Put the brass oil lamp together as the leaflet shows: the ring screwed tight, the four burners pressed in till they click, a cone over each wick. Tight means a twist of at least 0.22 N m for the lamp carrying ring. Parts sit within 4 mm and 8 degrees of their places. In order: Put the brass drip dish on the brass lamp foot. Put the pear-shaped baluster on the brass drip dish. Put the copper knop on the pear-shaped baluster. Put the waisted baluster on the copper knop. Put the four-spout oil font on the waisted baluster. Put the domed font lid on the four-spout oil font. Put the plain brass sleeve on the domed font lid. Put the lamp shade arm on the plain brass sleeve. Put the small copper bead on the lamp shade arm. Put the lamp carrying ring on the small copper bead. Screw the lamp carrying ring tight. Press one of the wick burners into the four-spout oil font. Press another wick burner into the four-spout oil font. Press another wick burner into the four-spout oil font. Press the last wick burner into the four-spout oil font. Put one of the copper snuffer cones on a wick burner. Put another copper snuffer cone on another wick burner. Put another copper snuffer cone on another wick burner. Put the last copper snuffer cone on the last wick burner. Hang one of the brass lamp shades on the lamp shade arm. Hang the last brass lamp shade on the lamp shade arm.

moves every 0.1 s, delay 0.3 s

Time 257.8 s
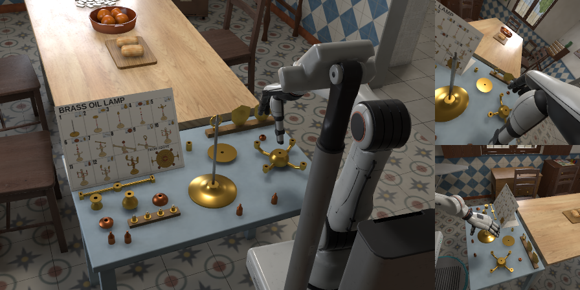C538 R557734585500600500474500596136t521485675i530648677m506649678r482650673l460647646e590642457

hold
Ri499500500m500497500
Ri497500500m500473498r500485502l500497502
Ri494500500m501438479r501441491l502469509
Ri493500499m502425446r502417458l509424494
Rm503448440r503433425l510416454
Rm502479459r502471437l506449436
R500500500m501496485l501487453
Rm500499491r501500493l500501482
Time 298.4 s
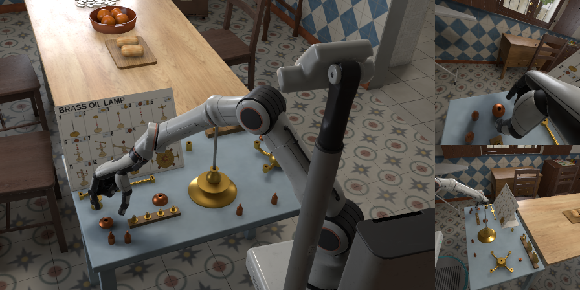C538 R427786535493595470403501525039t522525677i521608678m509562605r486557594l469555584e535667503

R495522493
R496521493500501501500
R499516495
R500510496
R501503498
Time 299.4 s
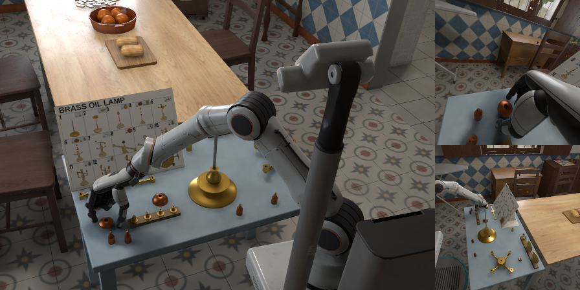C538 R424798532492595470403500525039t522525677i521608678m509562605r486557594l469555584e530672505

Rt500512500i500489500
Rt500513500i500488500
Rt500501500i500498500
Rt500504499i501495499m500500499r500500498l501500499
Rt500510497i501489497m500500496r500500496l501501496
Rt501515496i502485496m500500495r500500496
Rm500500495r500500496l501501496
R501493500t501514497m500500496r500500496l501501497
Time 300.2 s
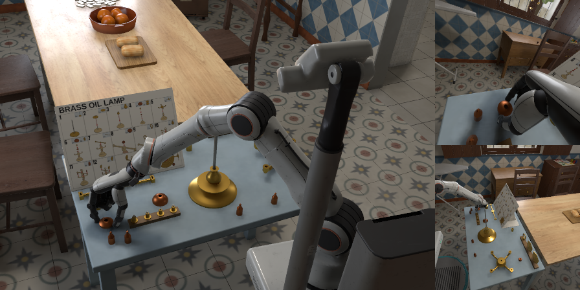C538 R424798532492595470403500525024t522535677i522598678m509562604r486557593l470555584e530672505

R502482500m500500496r500501496l501501497
R507470503m500500496r500501496l500501497
R515462508m500500496r500501496l500501497
R523459514m500500496r500501496l500501497
R529459517m500500496r500501496l500501497
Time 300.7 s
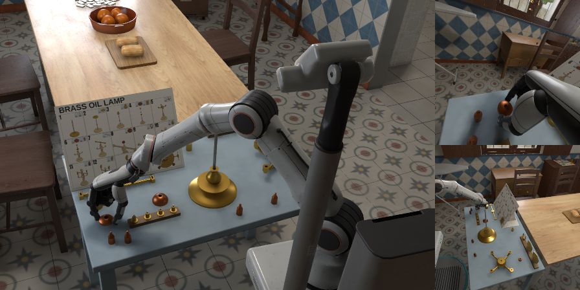C538 R425793532492595470403500526022t521536676i522597677m509562596r486557586l470557577e531671504

R532460518
R532461519m500502497r499502498l500501498
R533462519
R534462519
R535462519t502514497r500502499
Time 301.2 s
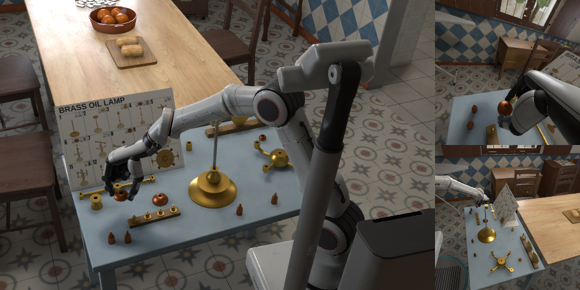C538 R439772540491595471403499526022t521536676i522597677m509562591r486558581l469559573e545659501

R535463519
R535463519
R536462519499499499500
R535462519
R535463519
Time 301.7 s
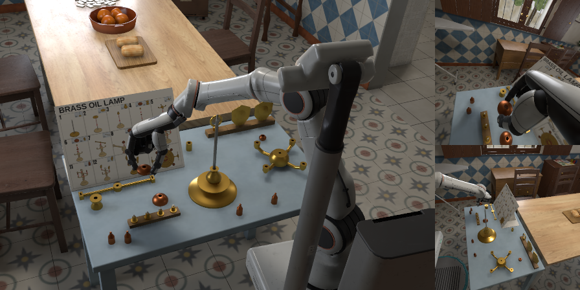C538 R457752550491595471403499526023t522536676i522597677m509564589r486561579l469560572e560650497

R534463518
R535461519
R535462518
R535462518
R532465517
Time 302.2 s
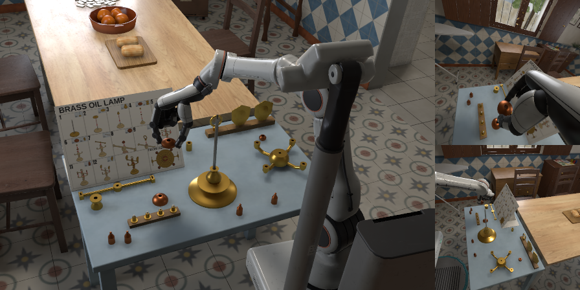C538 R476732559491595471403499526023t522536676i522597677m509564589r486561579l469560572e571646493

R529468516
R522477511
R514487507
R508494503
R504498501500499499500
